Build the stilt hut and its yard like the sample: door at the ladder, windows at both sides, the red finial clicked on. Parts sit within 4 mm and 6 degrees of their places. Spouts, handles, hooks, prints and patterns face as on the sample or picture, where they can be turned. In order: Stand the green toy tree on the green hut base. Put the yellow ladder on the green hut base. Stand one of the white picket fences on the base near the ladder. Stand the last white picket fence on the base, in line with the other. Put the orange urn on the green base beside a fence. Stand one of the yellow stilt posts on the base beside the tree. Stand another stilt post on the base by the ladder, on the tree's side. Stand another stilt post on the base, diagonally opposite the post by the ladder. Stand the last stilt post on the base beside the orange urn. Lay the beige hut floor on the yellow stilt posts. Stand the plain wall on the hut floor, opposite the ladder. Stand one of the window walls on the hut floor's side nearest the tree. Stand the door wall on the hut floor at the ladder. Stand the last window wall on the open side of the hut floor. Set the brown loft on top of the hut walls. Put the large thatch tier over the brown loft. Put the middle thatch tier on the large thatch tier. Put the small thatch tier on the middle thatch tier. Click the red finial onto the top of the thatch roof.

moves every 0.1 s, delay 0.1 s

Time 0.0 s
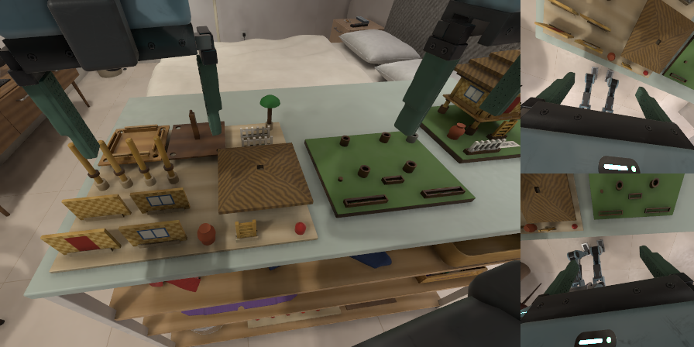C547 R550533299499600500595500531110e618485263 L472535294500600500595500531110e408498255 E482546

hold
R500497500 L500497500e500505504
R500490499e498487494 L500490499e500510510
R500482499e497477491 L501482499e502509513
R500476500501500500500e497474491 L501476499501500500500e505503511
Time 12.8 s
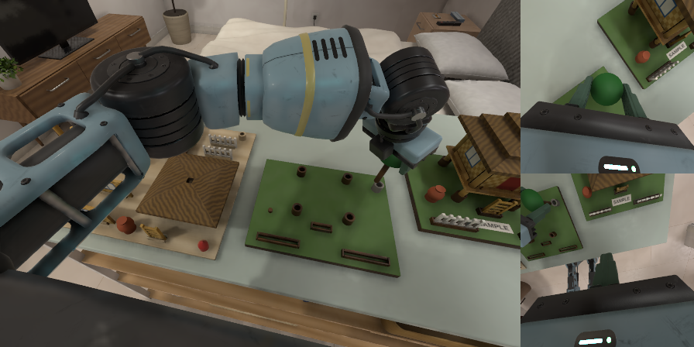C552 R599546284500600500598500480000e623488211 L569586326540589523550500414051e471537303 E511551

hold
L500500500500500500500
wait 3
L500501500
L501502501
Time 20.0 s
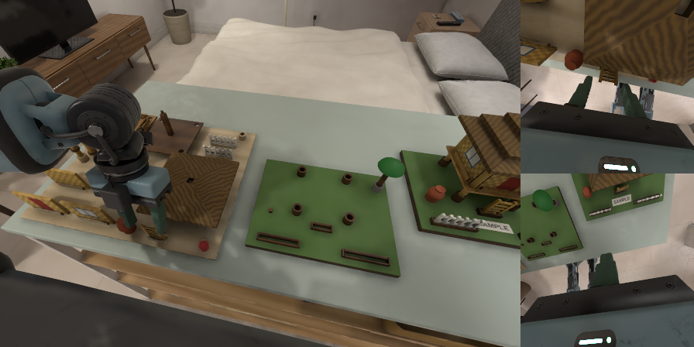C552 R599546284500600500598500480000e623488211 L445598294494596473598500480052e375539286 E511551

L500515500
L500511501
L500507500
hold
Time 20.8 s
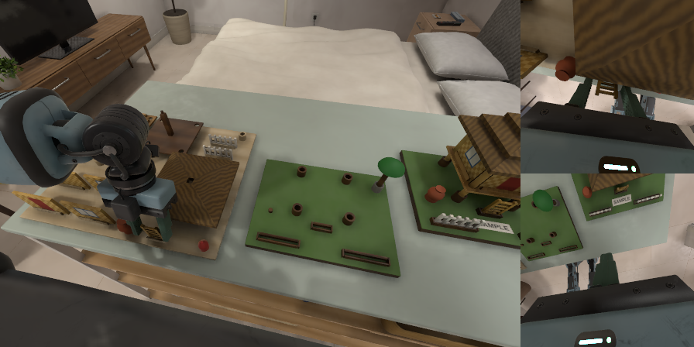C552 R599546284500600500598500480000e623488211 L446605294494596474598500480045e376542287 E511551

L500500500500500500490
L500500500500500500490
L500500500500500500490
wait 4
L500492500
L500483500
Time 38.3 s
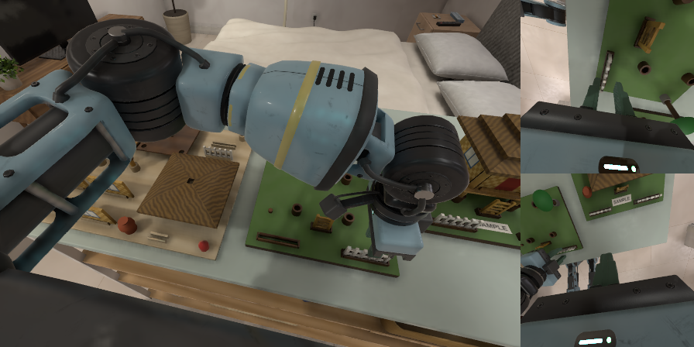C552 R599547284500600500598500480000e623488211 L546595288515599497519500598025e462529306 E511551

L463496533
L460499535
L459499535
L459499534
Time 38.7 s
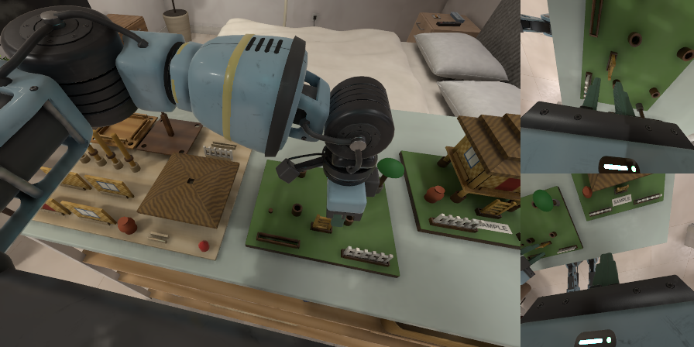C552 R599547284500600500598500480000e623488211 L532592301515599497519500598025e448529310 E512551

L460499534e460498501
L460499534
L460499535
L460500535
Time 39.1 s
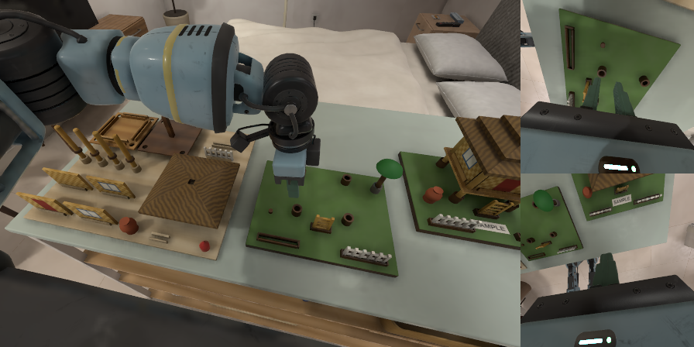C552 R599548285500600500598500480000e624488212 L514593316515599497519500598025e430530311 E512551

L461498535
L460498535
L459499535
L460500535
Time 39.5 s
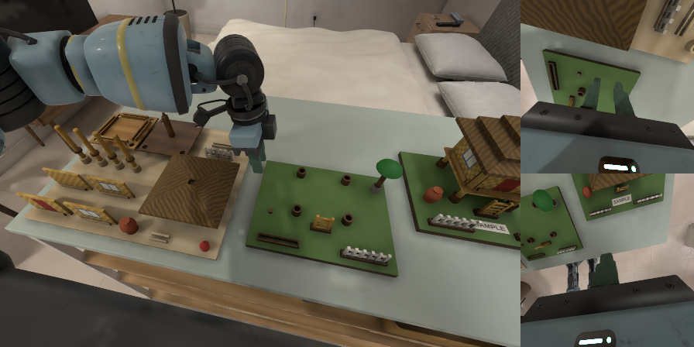C552 R599548285500600500598500480000e624488212 L496593332515599496519501598025e416532309 E511551

L461501534
L464508531
L468516527e489506497
L476520520
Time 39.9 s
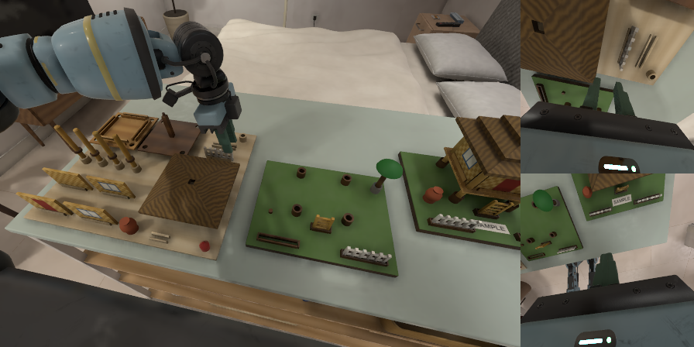C552 R599548285500600500598500480000e624488212 L479594346515599496519501598025e407535307 E512551

L485518514
L492513508
L496507503
L499502501
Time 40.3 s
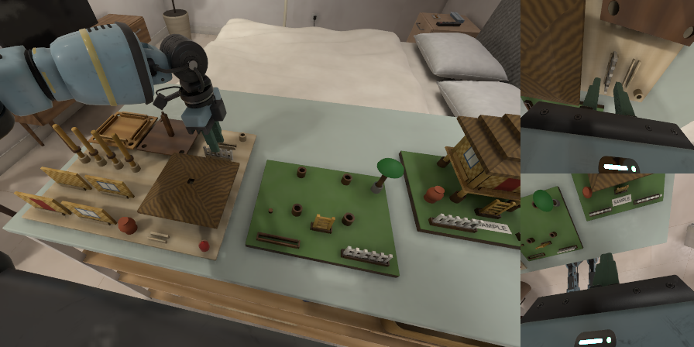C552 R599547284500600500598500480000e623488211 L471601353515599496519501598025e405537306 E512551

L500501500
hold
hold
L500500500
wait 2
L500504501
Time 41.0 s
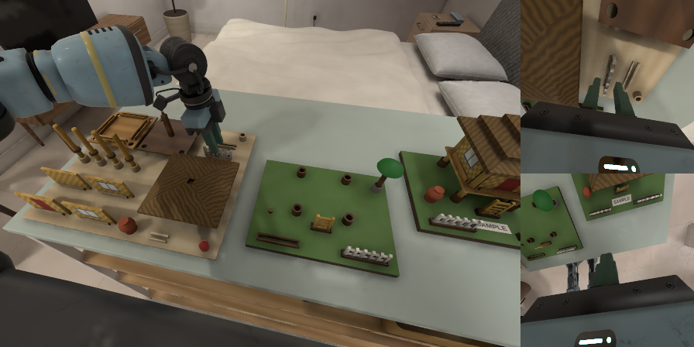C552 R599547284500600500598500480000e623488211 L471601353515599497519501598025e405537306 E512551

L501509501500501500500
L501513501
L501514501
L500513500
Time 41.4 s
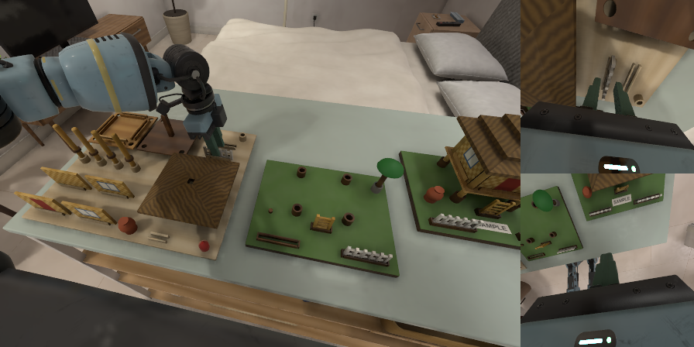C552 R599547284500600500598500480000e623488211 L471606353515599496520501598025e406540306 E511551

L500510500
hold
L500501500
L500500500500500501475
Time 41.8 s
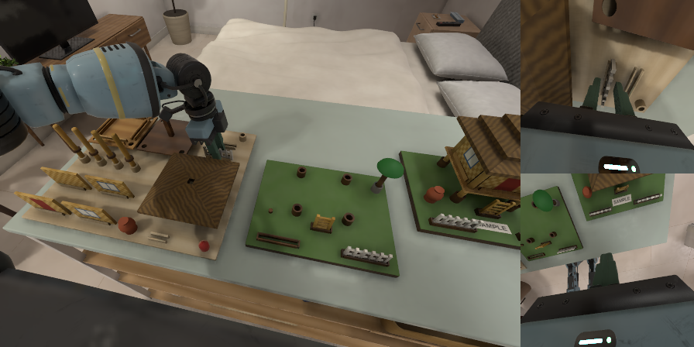C552 R599547284500600500598500480000e623488211 L471609353515599496520501598025e406541306 E512551

hold
hold
hold
hold
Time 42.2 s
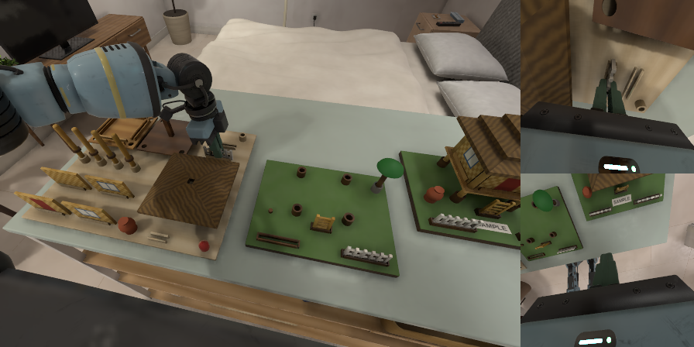C552 R599547284500600500598500480000e623488211 L471609353514599496520501598005e406541306 E511551

hold
L500492500
L500483500
L500477500
L500476499
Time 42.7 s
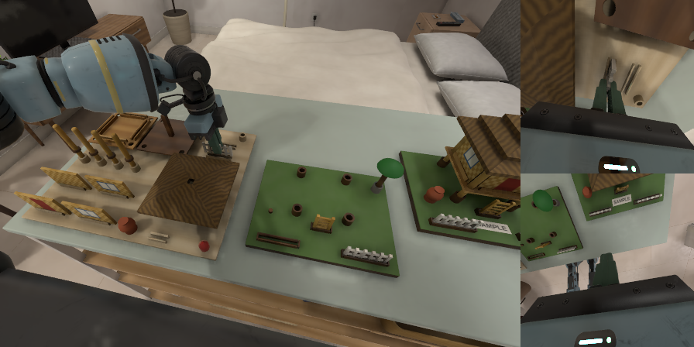C552 R599547284500600500598500480000e623488211 L471604353514599496520501598005e406539306 E512551

L502475496
L505476491
L512476482
L518478472e498486498
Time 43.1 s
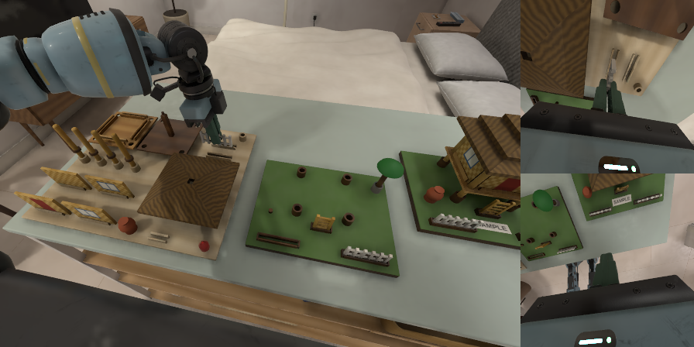C552 R599547284500600500598500480000e623488211 L473593350514599496520501598005e405535306 E511551

L523485464e501486499
L526492458
L528496456
L528501455
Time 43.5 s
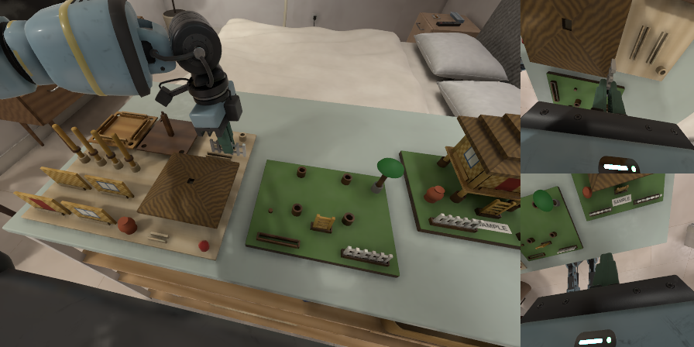C552 R599547284500600500598500480000e623488211 L483587334514599497520500598005e405529305 E511551

L528504456
L527508457
L526514457e520500506
L525519459
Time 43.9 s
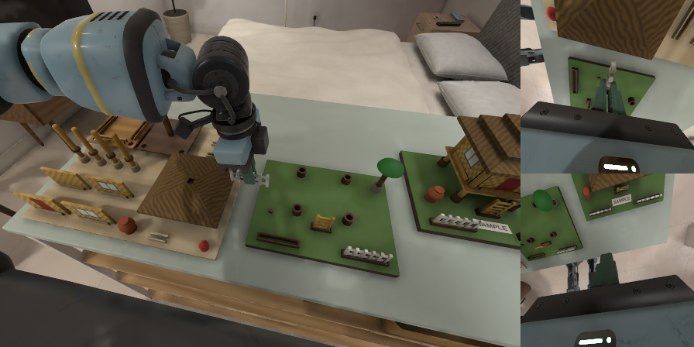C552 R599547284500600500598500480000e623488211 L496590314514599497520501598005e411528307 E511551

L524521462
L521522465
L516519472
L512514480
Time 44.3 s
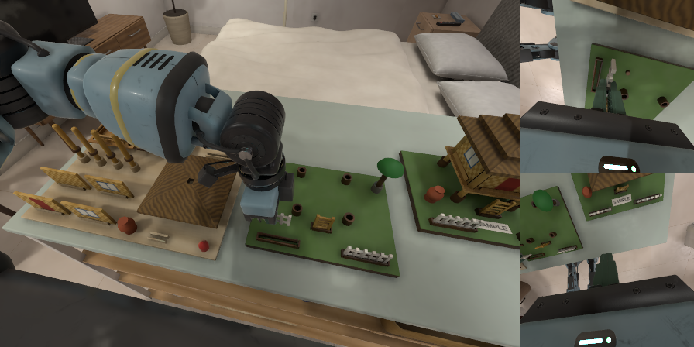C552 R599547284500600500598500480000e623488211 L506600297513599497520501598005e424532310 E511551

L508508488
L504505493
hold
hold
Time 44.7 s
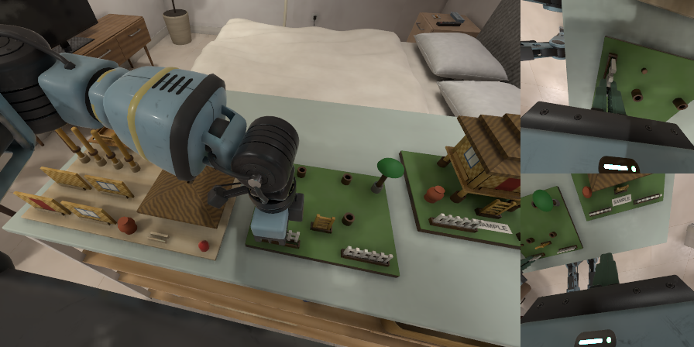C552 R599547284500600500598500480000e623488211 L508603293514599496520501598005e427533311 E511551

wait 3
L501501500500500499500
L502503500
L501504500
L500504500500499500500
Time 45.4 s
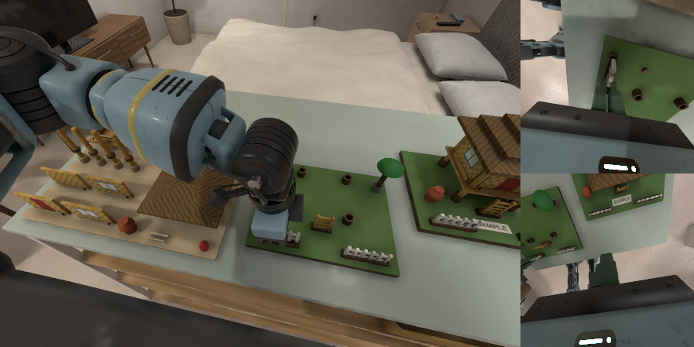C552 R599547284500600500598500480000e623488211 L509603293515599496520501598005e427534311 E512551

L500505500
L500505499
L500505500
L500505500
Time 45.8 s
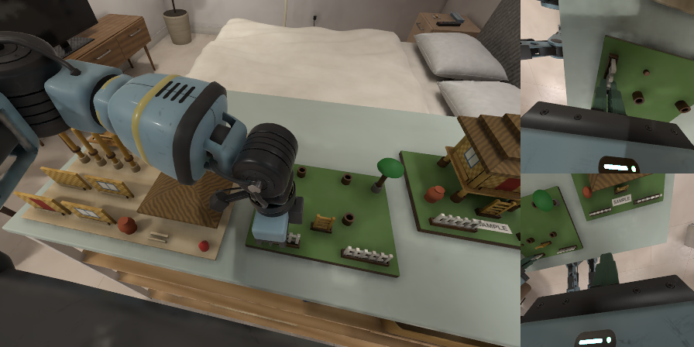C552 R599547284500600500598500480000e623488211 L509605293515599497519501598005e427535311 E512551

L500505500
L500505500
Le501498500
L500500500
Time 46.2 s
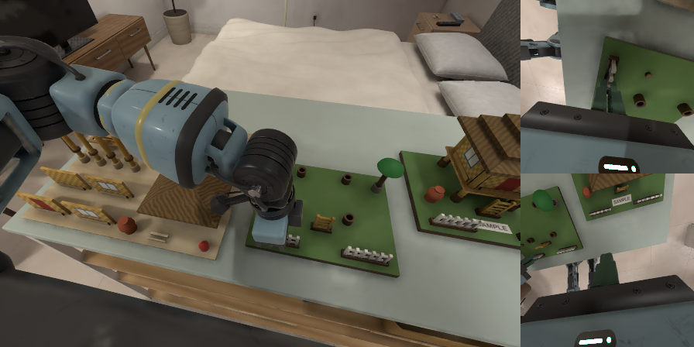C552 R599547284500600500598500480000e623488211 L509607293514599497519501598005e428536311 E512551

hold
hold
hold
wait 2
L500500500500500500517
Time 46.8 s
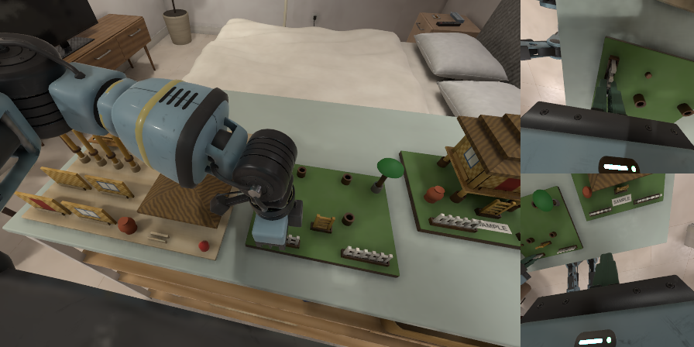C552 R599547284500600500598500480000e623488211 L509607293515599497519501598005e428536311 E512551

hold
hold
hold
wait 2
L500492500
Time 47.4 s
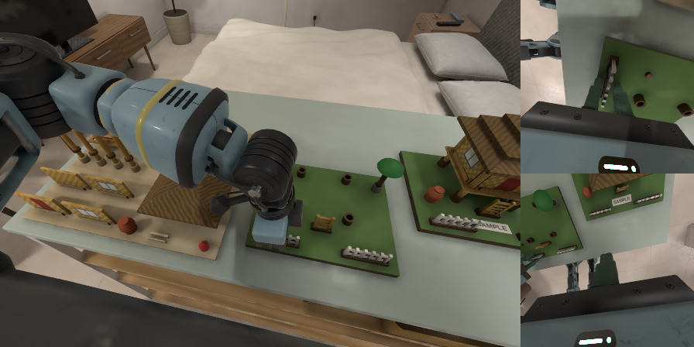C552 R599547284500600500598500480000e623488211 L509607293515599497519501598022e428536311 E512551

L500484500
L499478500
L496474501500500500526
L488475502500500499500
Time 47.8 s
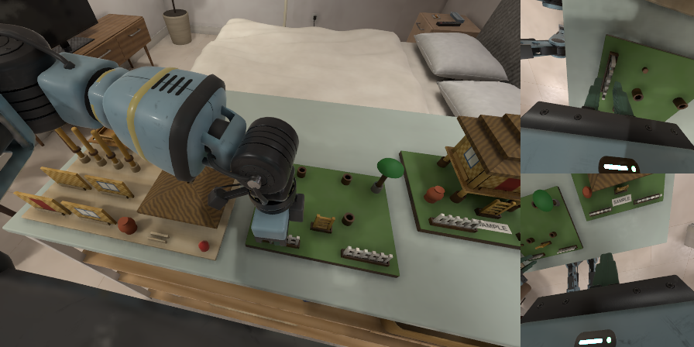C552 R599547284500600500598500480000e623488211 L508599293515599497519500598022e426531310 E512551

L478480502
L466487503499500498500
L457493504499500498500
L452496505499500498500
